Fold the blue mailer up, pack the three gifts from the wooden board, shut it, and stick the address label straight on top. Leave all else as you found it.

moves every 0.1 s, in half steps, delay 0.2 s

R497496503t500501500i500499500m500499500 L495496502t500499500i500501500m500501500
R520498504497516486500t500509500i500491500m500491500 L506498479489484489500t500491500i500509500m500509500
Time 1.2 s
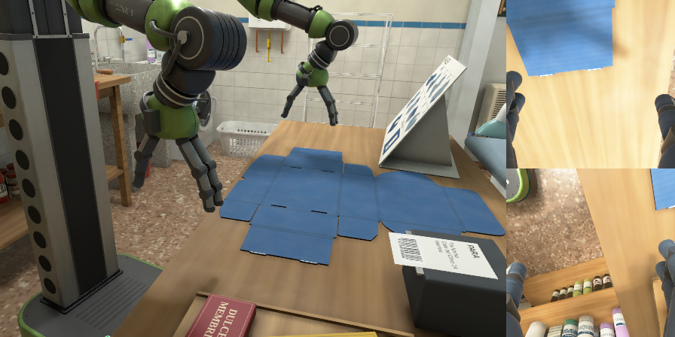C521 R469560376500600500589500454126t500425646i512574647m488574647e418474416 L541560504500600500411500546126t500575645i512426647m488426647e483467526

R559498509492538467500t500512500i500488500m500488500 L525498443475462470500t500488500i500512500m500512500
R590498513493562449500t500511499i500489499m500489499 L540498413461438458500t500489500i500511500m500511500
R606496515496580442500t500510499i500490499m500490499 L548496399451422456500t500489500i500511500m500511500
R608498516504592443500t500511500i500489500m500489500 L548496399444412462500t500489500i500511500m500511500
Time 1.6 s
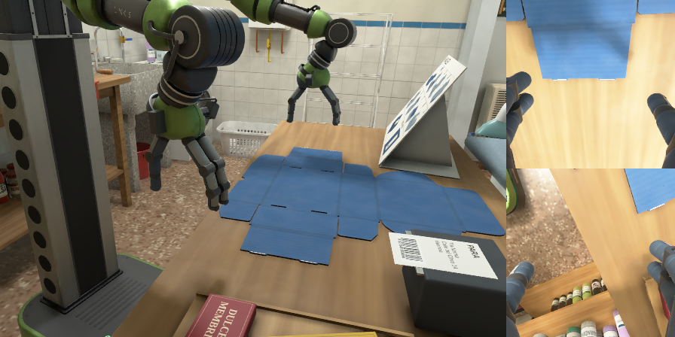C521 R476560376511599496581489442111t500435646i512563647m488563647e417476417 L544560498510599492407512533112t500565646i512436647m488436647e480471527

R604498516516598446500t500512500i500488500m500488500 L543498405440404473500t500489500i500511500m500511500
R595492517527602449500t500512500i500488500m500488500 L538494416435400484500t500489500i500511500m500511500
R586476518539604453500t500512500i500488500m500488500 L531484429431398494500t500489500i500511500m500511500
R574462519550604456500t500502500i500498500m500498500 L522468442429400505500t500489500i500511500m500511500
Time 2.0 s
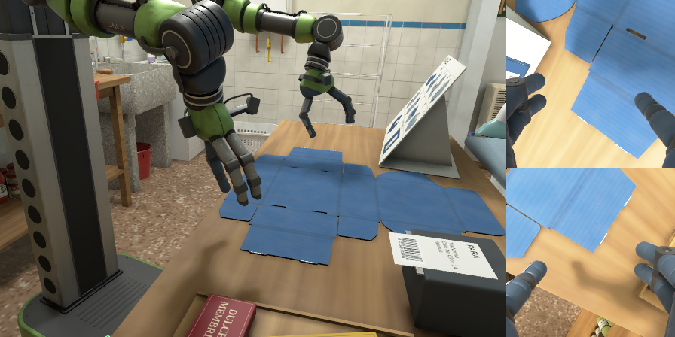C521 R495560379538591485532472409084t500449645i512550647m488550647e412481420 L553560480540588476409534474086t500552646i512449647m488449647e470482531

R565446520562602458500t500510500i500492500m500492500 L509450452424400517500t500498500i500502500m500502500
R546450519559586466500t500505500i500495500m500495500 L503446467432418518500t500489498i500509499m500509499
R525466512539552479500 L497464481454450512500t500498500i500501500m500501500
R509484506517522490500t500509498i500492499m500492499 L499484493479478504500t500489498i500509499m500509499
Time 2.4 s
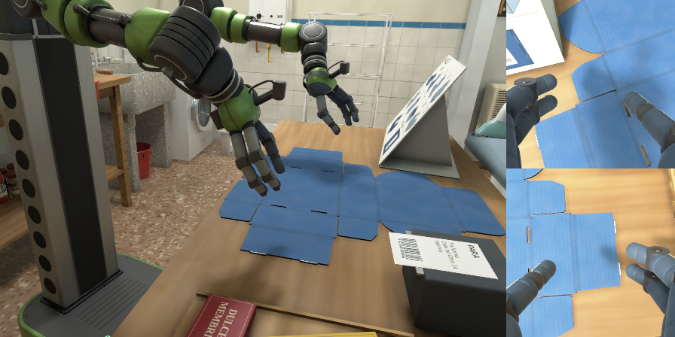C521 R509553382550585484467502406065t500459646i512541647m488541647e407486424 L557554469553579469444506418067t500543646i512459647m488459647e461489534

R502496501504506495500t500501500i500499500m500499500 Lt500502500i500499500m500499500
Rt500499500 L500498500i500499500m500499500
Rt500496501
Li500499500m500499500
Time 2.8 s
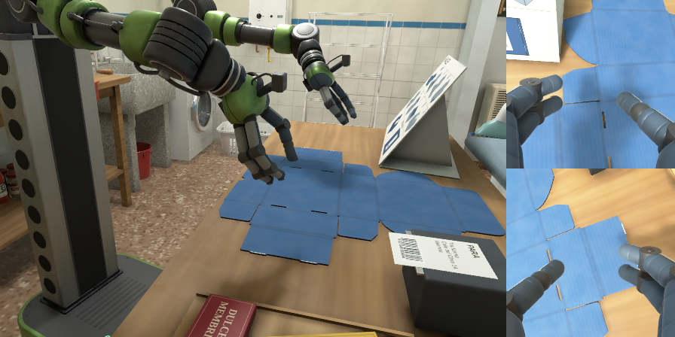C521 R512550383553584486453515413055t500464645i512536646m488536646e405488425 L557551467555577467457492410056t500536645i512464646m488464646e456492536

R497496503
hold
L497496503
L497496503
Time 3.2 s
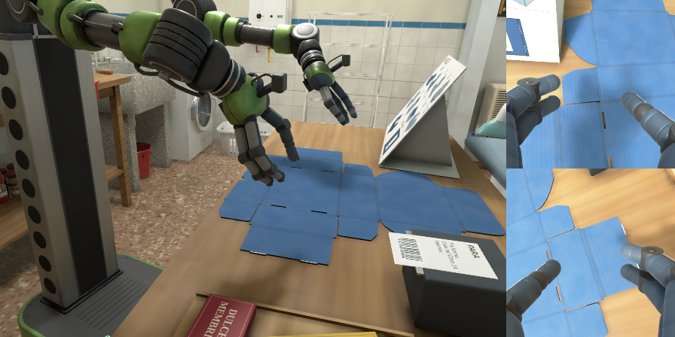C521 R512550383553583486453515413059t500461646i512537647m488537647e405488426 L557551467555577467457492410060t500539645i512462646m488462646e456492536

hold
hold
hold
B501498502
B506490510
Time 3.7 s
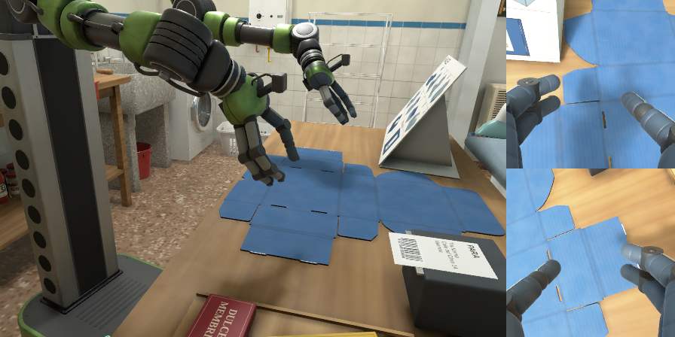C521 R512550383553583486453515413059t500461646i512537647m488537647e405488426 L557550468555577467457492410060t500539645i512462646m488462646e455493536

B513478523
L498500495 B521465536
B526457544
B529453548
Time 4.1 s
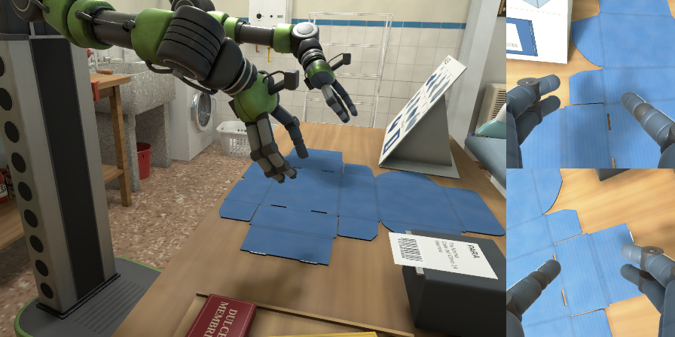C521 R518549384554583488457515411059t500461646i512537647m488537647e408488422 L559550471557576469461492408060t500539645i512462646m488462646e455492534

B528455546
B524462540
B517473529
B508486515
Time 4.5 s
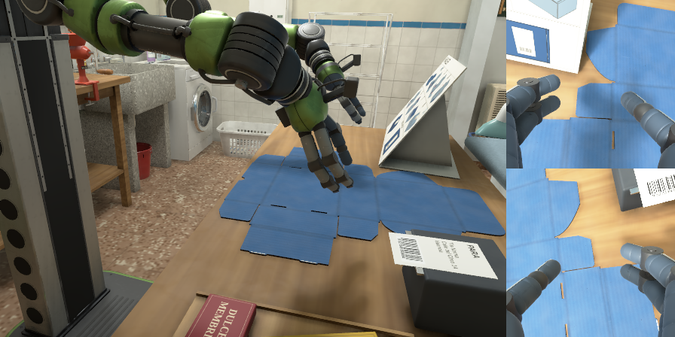C521 R537551380555584496469516406059t500461646i512537647m488537647e423488405 L566551471560577478474493404060t500539645i512462646m488462646e454492523

hold
hold
hold
hold
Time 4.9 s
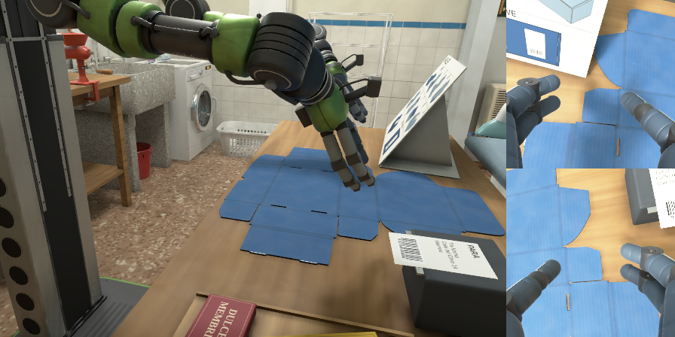C521 R543550382555584498473515405059t500461646i512537647m488537647e428489400 L568550474561577480478492403060t500539645i512462646m488462646e453493519

hold
hold
hold
hold
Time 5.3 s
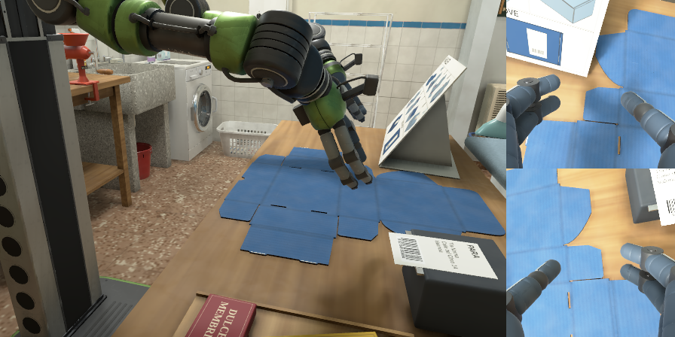C521 R543550382555584498473515405059t500461646i512537647m488537647e429488400 L568550474561577480478492403060t500539645i512462646m488462646e453493519

hold
hold
hold
hold
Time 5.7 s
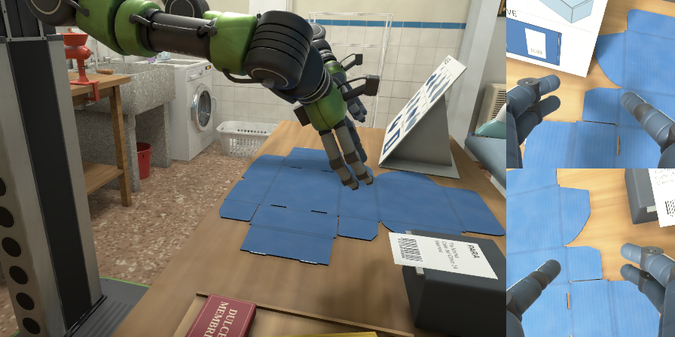C521 R542550382555583498473515405059t500461646i512537647m488537647e429488400 L567550474561577480478492403060t500539645i512462646m488462646e453493519

R498506499e505502498 L498506499e505504498
R497518501e505516498 L497518501e504518500
R497536501e505532498 L496536500e504534500
R497550501e507542499 L497552501e507544499
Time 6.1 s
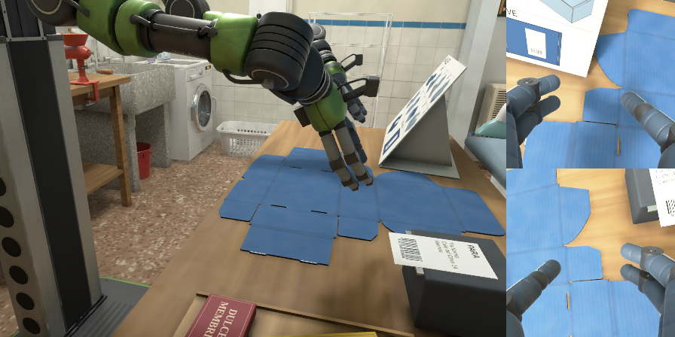C521 R543551382555584498473515405059t500461646i512537647m488537647e429488400 L568551474561577480478492403060t500539645i512462646m488462646e453493519

R497558501e508546497 L497560501e507546499
R497556501e507546499 L499556502e507546499
R497552501e505546498 L497550501e507546499
R497546501e505546498 L497546501e505546498
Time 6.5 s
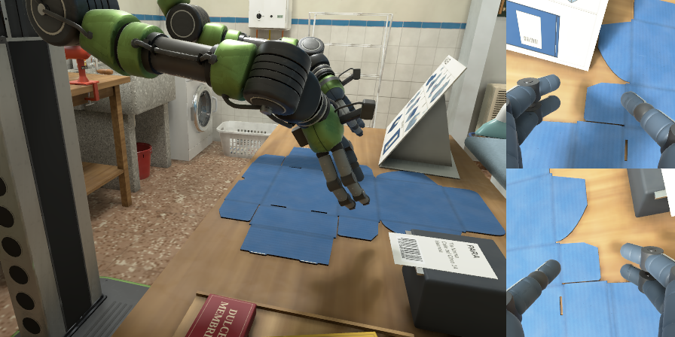C521 R542560382555583498473515405059t500461646i512537647m488537647e429496400 L567561474561577480478492403060t500539645i512462646m488462646e454500519

R497538501e503548499 L497538501e503548499
R497522501e503538499 L497524501e503538499
hold
hold
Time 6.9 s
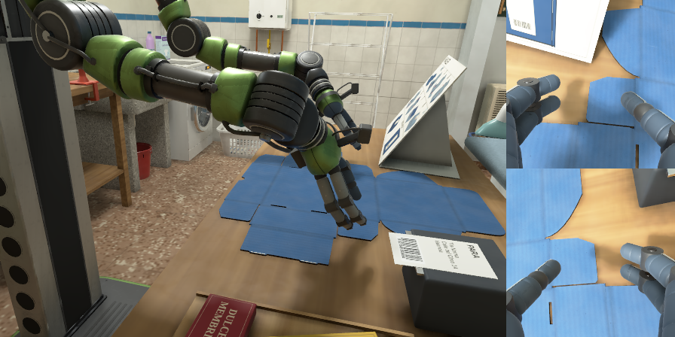C521 R542569382555583498473515405059t500461646i512537647m488537647e429504400 L567569474561577480478492403060t500539645i512462646m488462646e454509519

hold
R497500501
hold
R497500501 L498500499
R498520499 L500520500
R500544500500498500500 L504544502
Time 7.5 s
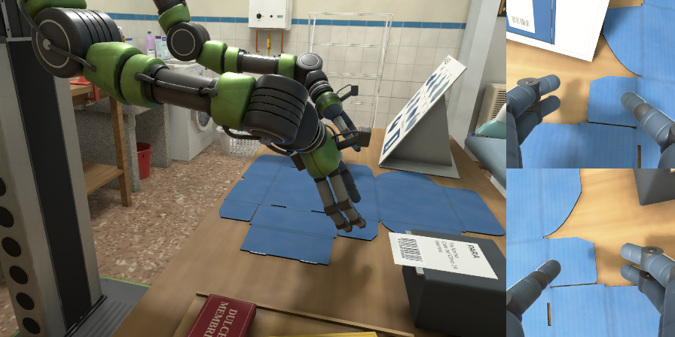C521 R542569382555584498473515405059t500461646i512537647m488537647e429507400 L567569474561577480478492403060t500539645i512462646m488462646e453512519

R500548500 L502550501
R497538501 L499538502
R496524500 L497524501
R493520501 L495518502
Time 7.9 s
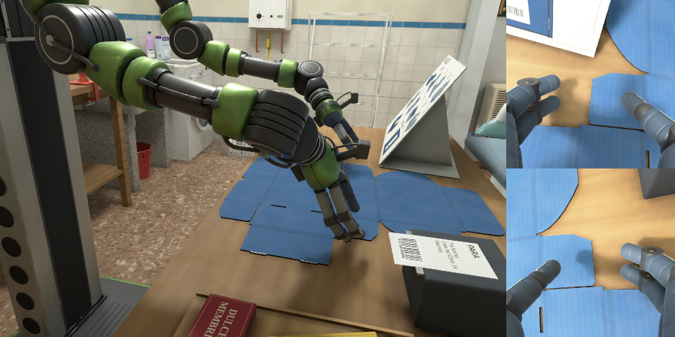C521 R543575382555584498474515405059t500461646i512537647m488537647e431505399 L568575474561577480478492403060t500539645i512462646m488462646e456510518

R493514501 L495514502
Rm500502501
R494514504 L494512500499498502500
Rm500504501 Lm500498501
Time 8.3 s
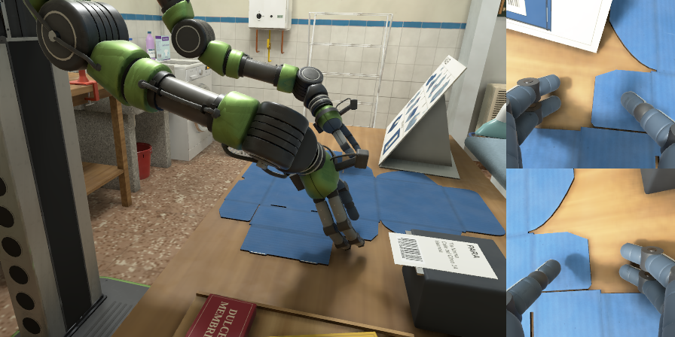C521 R543578381556583498474515405059t500461646i512537647m488536646e433504398 L568578475562576480478493403060t500539645i512462646m488463646e457509518

hold
R493512506m500505502
R484506507 L481504503
R470498509m500506502 L467496506m500497501
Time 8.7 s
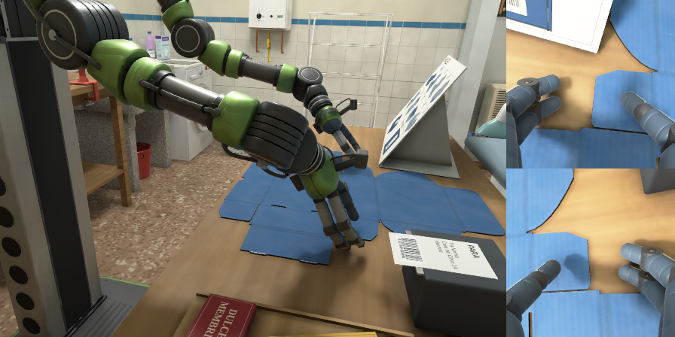C521 R543578381555583497474514404058t500461646i512537647m488536645e433504398 L568578475562576481478493403060t500539645i512462646m488463646e457509518

R443498518 L442494515m500497501
R418498525 L421494524m500497501
R407498531503500499500m500504501 L411496528
R409500532 L411498528m500499501
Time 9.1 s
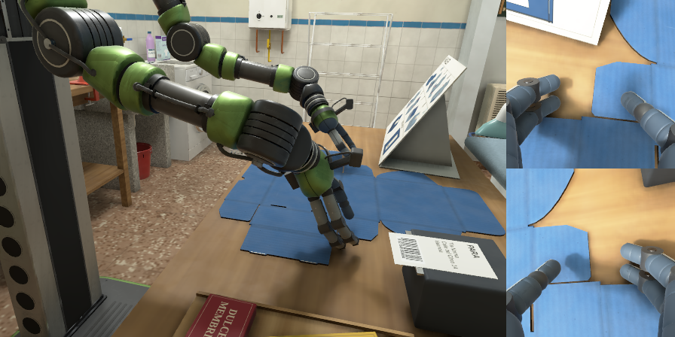C521 R539577382555583498474514404060t500461646i512537647m488538647e427508400 L564578475562576481479493403061t500539645i512462646m488462647e451513519

R419502530m500502500 L417498529m500501500
R423502529 L423500529
R424502527m500500499 L426502528m500502499
R421502528m500499500 L424502527
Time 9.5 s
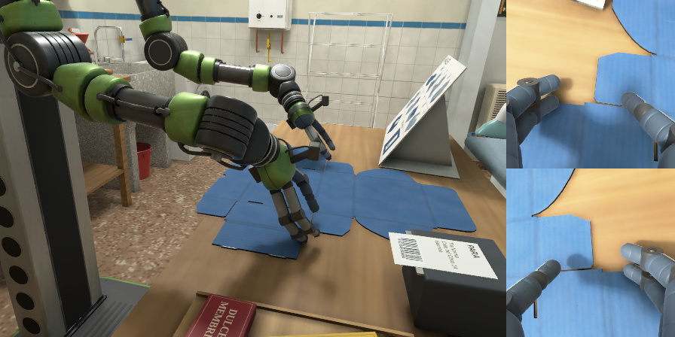C521 R524577387556583498474515405061t500461646i512537647m488541648e411517407 L549577480562576480479492403061t500539645i512462646m488460647e435519523

R429502527 L430500523
R439500523m500498500 L440498521
R455502516 L457498515
R470502509m500498500 L472500510
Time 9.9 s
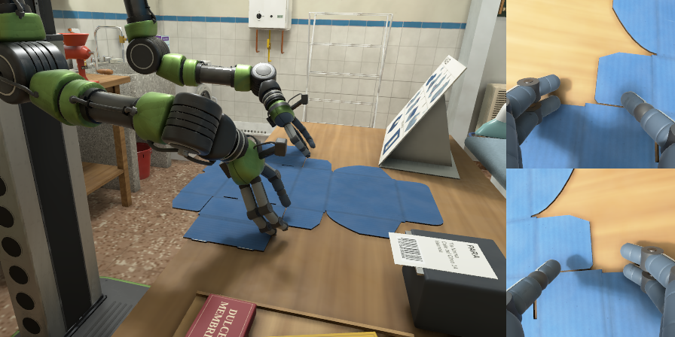C521 R512577392556583498474515405061t500461646i512537647m488540647e398521412 L536578485561576480479492403060t500539645i512462646m488462647e421522525

hold
R492500503m500499500
R499490502 L500490500
R506476500 L507476499
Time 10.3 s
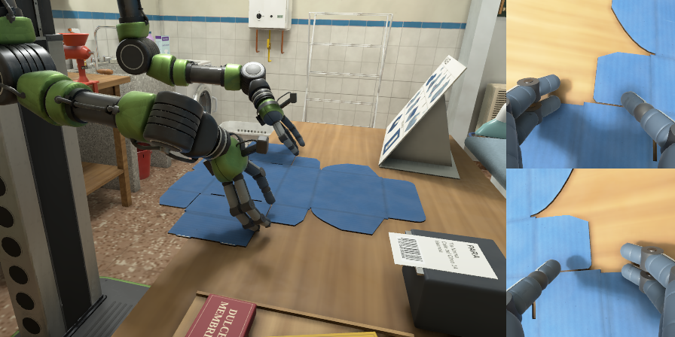C521 R506577394556583498474515405060t500461646i512537647m488539647e393522415 L530577487562576480479492403060t500539645i512462646m488462646e415523526

R524450495 L522450494
R539430490 L539428490
R536438491 L536438491
R519464495 L521464496
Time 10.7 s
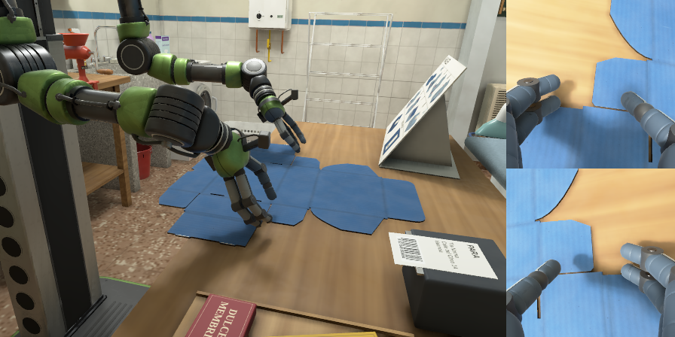C521 R507574394555583498474515405060t500461646i512537647m488538647e393522414 L532574487561576480479492403060t500539645i512462646m488462646e416523526

hold
hold
L497496501
hold
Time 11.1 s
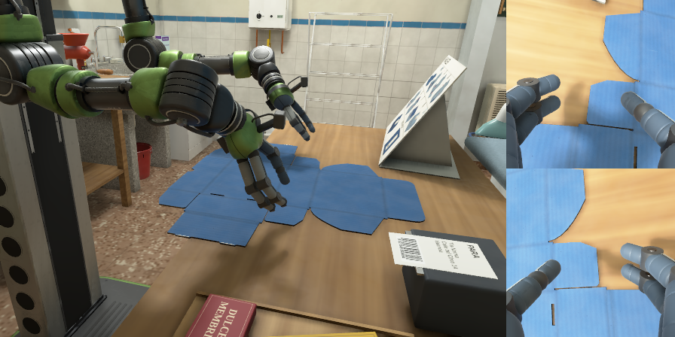C521 R512566393555583499474515405060t500461646i512537647m488538647e398521413 L537566486561577480479492403060t500539645i512462646m488462646e420522526

hold
R500500500 L500500500
L503502499
hold
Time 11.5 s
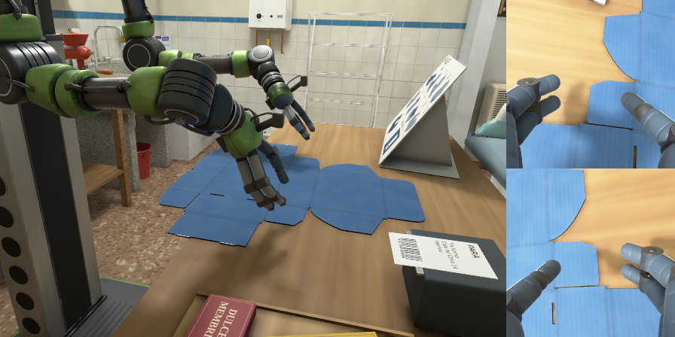C521 R512566393555583498474515405060t500461646i512537647m488538647e397521413 L537566486561576480479492403060t500539645i512462646m488462646e420522526

hold
hold
R502508501527492518500 L454500479506514502500t500495500i500505500m500505500
R507516503554486533500 L413504460512530503500t500493500
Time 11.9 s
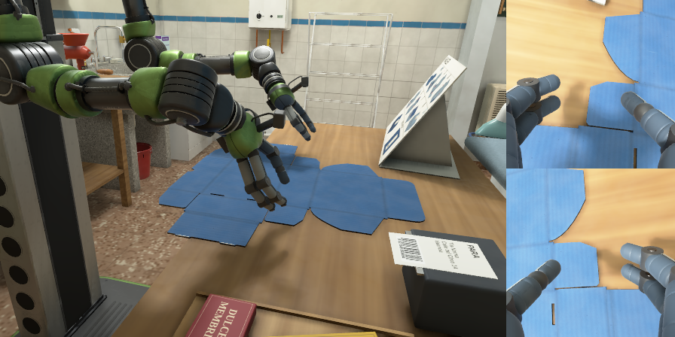C521 R512566393555583499474515405060t500461646i512537647m488538647e398521413 L537566486561576480479492403060t500539645i512462646m488462646e421522526

R512518498570482541500 L387506448516540504500t500497500i500503500m500503500
R509518499571480542500 L388506446514540503500t500494499i500505499m500505499
R506510500554484533500 L388506446514540503500t500486497i500511498m500511498
R502502501531492519500 L383508443512544503500t500500501i500501500m500500501
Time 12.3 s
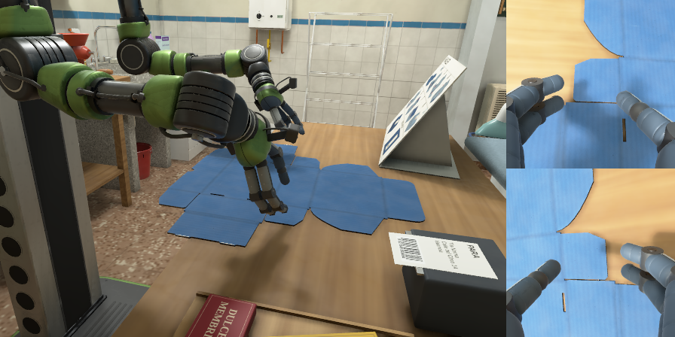C521 R513569394542588523476535409060t500461646i512537647m488538647e409517405 L526567480557578476466497406051t500534645i512466647m488466646e415523526

L376506443512546503500i500497501m500497501
L372506443510548502500
L372508443510548502500
L374514442509548499500
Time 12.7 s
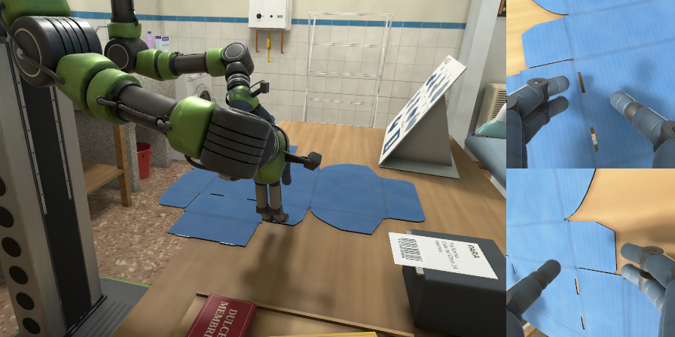C521 R513570394527584547476553419060t500461646i512537647m488538647e422510396 L505569470549581469443504418044t500531645i512470646m488469647e405523528

L378526444507548499500
L379538446505548498500
L404546461504538500500
L444544479
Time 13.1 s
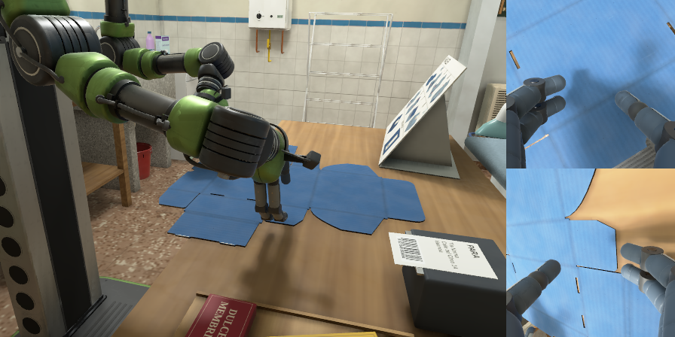C521 R513570394527584547476553419060t500461646i512537647m488538647e422510396 L483571460540583462422509438049t500533646i512467647m488467647e398522533

R498510506501500498500 L479540494500510500500
R499528508503500499500 L496538498
R503532519 L500528500
R508520533503500499500
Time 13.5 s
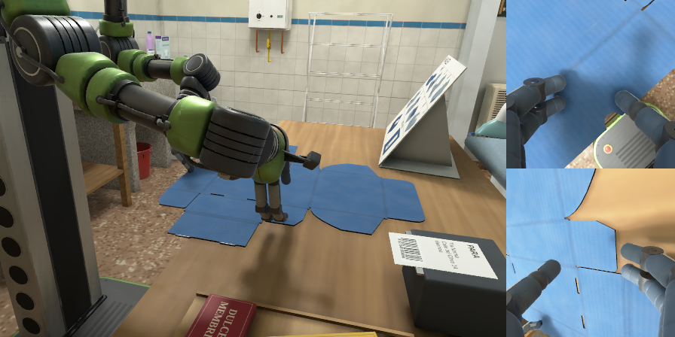C521 R513571394527584547476553419060t500461646i512537647m488538647e422510396 L470579454533584457413511452049t500533646i512467647m488467647e396522536

R511506548
R512500555 L499500502
R510498545
R505498526
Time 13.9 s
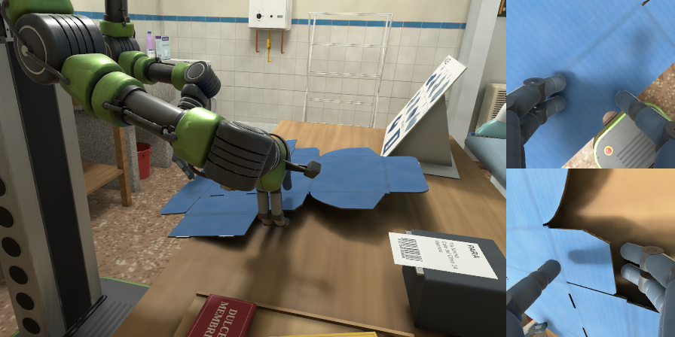C521 R515575399527583548476555420060t500461646i512537647m488538647e423510397 L470582454533584457412510453049t500534646i512467647m488467646e397522536

Lm500499500
hold
R499498502
hold
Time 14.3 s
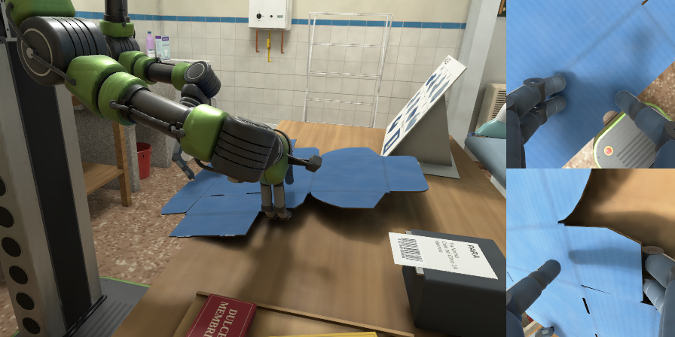C521 R516575405527583548476555420060t500461646i512537647m488538647e423511400 L470582454533584457412510453049t500534646i512467647m488467646e397522536

Lm500499501
hold
R497496503 L497500501
Rm500499499
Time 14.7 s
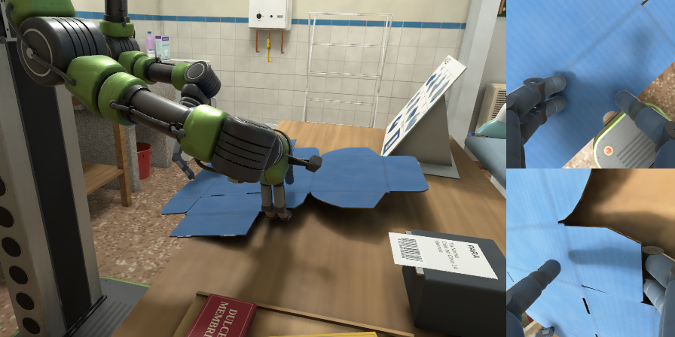C521 R516575405527583548476555420060t500461646i512537647m488538647e423511400 L470582454533584457412510453049t500534646i512467647m488467647e397522535

hold
Lm500499500
hold
hold
L512466498
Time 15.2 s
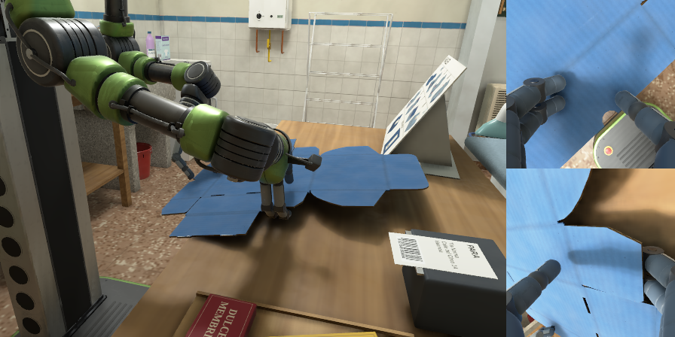C521 R516575405527583548476555420060t500461646i512537647m488538646e423511400 L470583454533584457412510453050t500534646i512467647m488467647e397522536

Rm500500501 L528438496
L560440496
L586468501m500500499
L607488503
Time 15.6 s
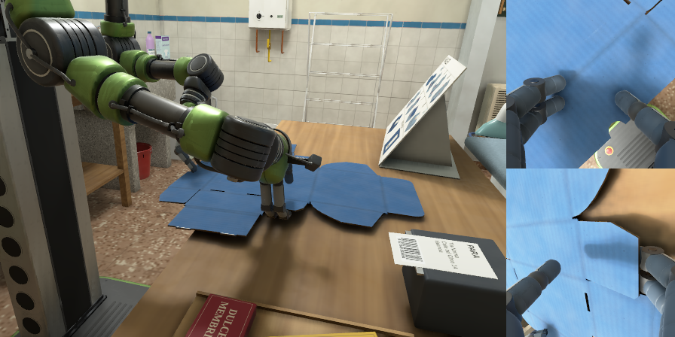C521 R516575405527583548476555420060t500461646i512538647m488538646e423511400 L473576454533584457412510453050t500534646i512467647m488467647e398522535

L614496506
L614496506
L608500505m500500501
L576516503
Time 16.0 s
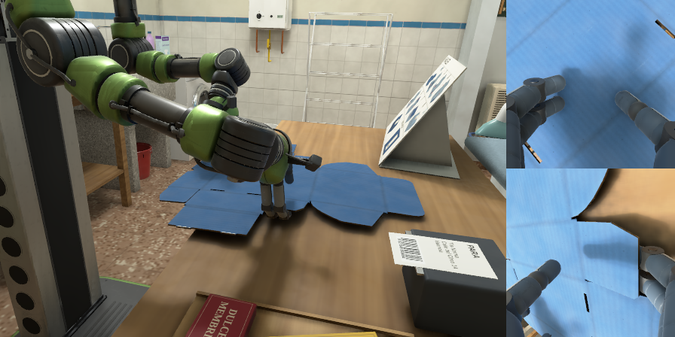C521 R516575405527583548476555420060t500461646i512538647m488538647e423511400 L492574454533584457412510453050t500534646i512467647m488467646e410523527

R497496501 L541534500
R498488504 L513542501
R499478508 L502538501
R502466516 L497524501
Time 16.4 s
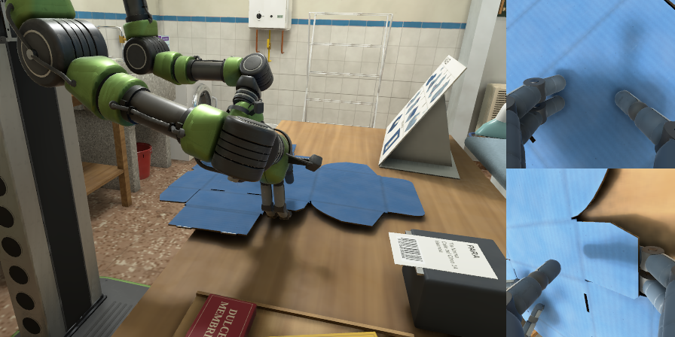C521 R516575405527583548476555420060t500461646i512538647m488538647e422511400 L505578454533584457412510453050t500534646i512467647m488467647e423522521

R505458526497500501500 Lt500501500
R511460537490500503500
R515466547484502507500 Lm500501500
R519476555480502507500m500499499 Lt500502501m500501500
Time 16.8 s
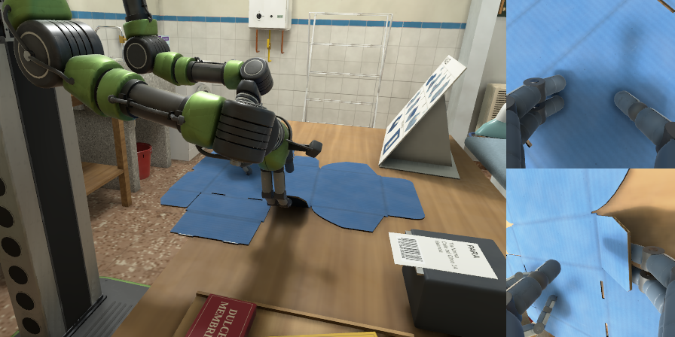C521 R516569408527584548476554419061t500461646i512539647m488538647e421512402 L505579454533583456412510453049t500533645i512467647m488466647e424522521

R517486559480502507500 Lm500501500
R516498561480502507500
R517510559480502507500 Lt500502502
R515520554480502507500m500498500
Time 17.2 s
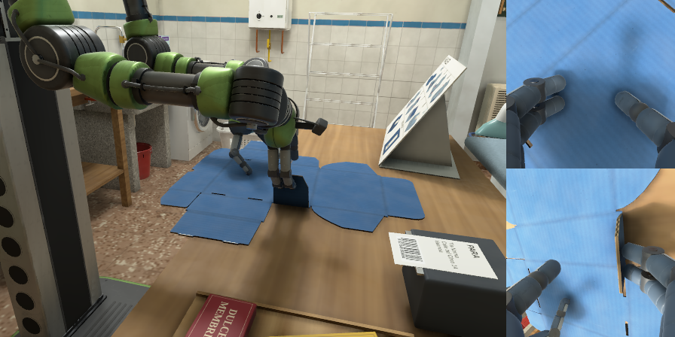C521 R519565417524590537473543414061t500461646i512538647m488539646e420514407 L505579454533583456412510453050t500533645i512467647m488466646e424522521

R513526547482502508500m500498500
R512532539483502506500m500498500 Lt500503502m500502501
R510536534484502507500
R508536527485502505500
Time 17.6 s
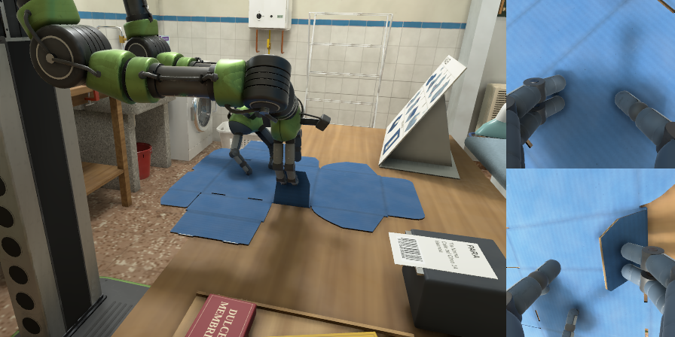C521 R522569426520595526470531410060t500461646i512538647m488538646e421514412 L505579454532583455412509453050t500533645i512467647m488467646e424522521

R505532519488502504500m500498501
R503522510 Lm500501500
hold
hold
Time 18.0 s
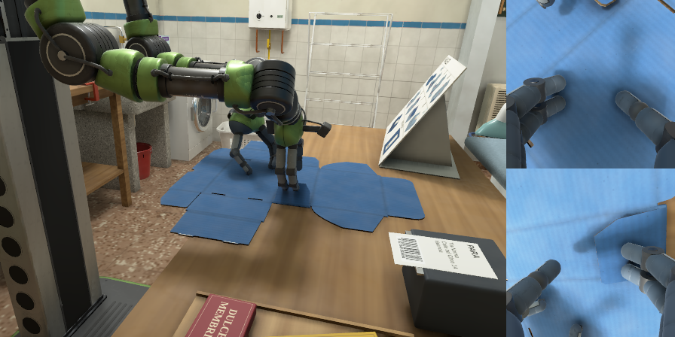C521 R523575430517597517468522408060t500461646i512538647m488538647e423513415 L505579454532583455412509453050t500534646i512467647m488467647e424522521

R500500500500500500500 Lt500503501
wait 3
L496522500
hold
R501502498m500500499
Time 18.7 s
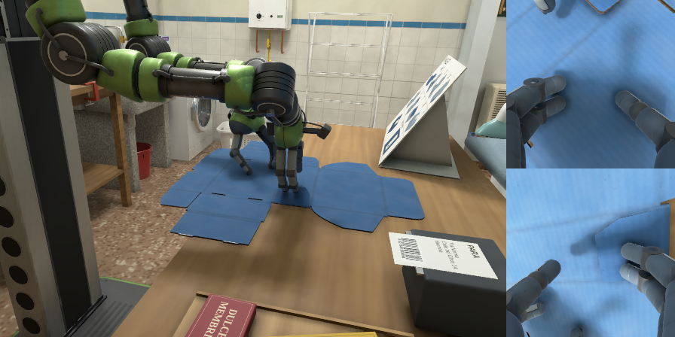C521 R523576431517597516468521407060t500461646i512538647m488537647e424513415 L505579454532583455412509453050t500534645i512467647m488467647e424522521

hold
R501502498
Rm500501500
Lm500501500
Rm500502501 Lm500500499
R499496497 Lm500500499
R497474490503500499500 Lm500501500
R495448481508500497500m500502500 Lm500500501
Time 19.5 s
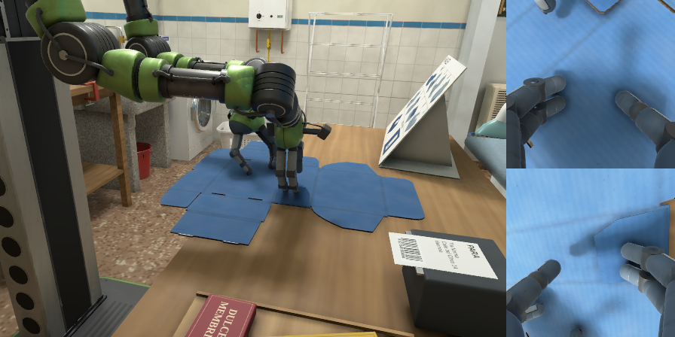C521 R523576430517597516468521408059t500461646i512538647m488537646e424513415 L505579454532583455412509453050t500534645i512467647m488467646e424522521

R489428468510498496500
R482424458510498496500
R459418457509496493500m500499500 Lt500504502
R432420466506496490500
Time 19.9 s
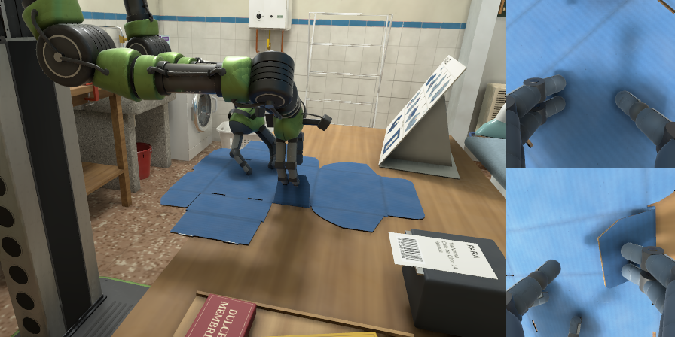C521 R523569428519596520469525408061t500461646i512538647m488539647e422513414 L505579454532583455412509453050t500534645i512467647m488467646e424522521

R401444473505494487500
R381476475505494487500
R368500474505492487500 Lt500504501
R365510475503492486500
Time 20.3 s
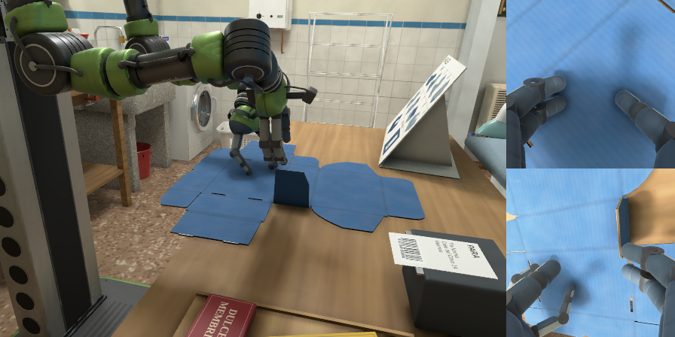C521 R512555421524594524473530409060t500461646i512538647m488539647e411518413 L505579454532583455412509453050t500534646i512467647m488467646e424522521

R367518476503494486500
R370528475503494486500
R375544473503494486500
R381558473503494486500 Lt500505501
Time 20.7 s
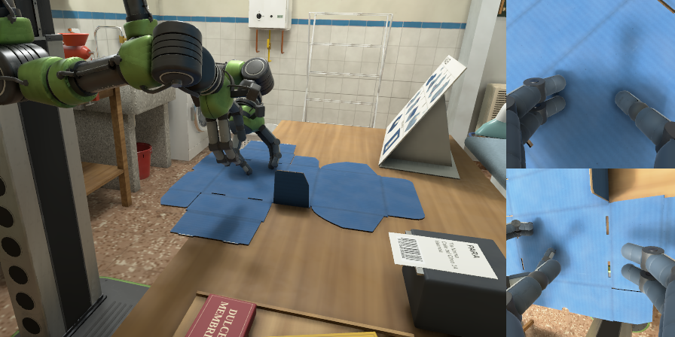C521 R489555417531591528479535409060t500461646i512538647m488538647e389523417 L505579454532583455412509453050t500534646i512467647m488467647e424522521

R388570472503494488500
R396582475503494488500
R422600483503494486500
R456610502503494486500
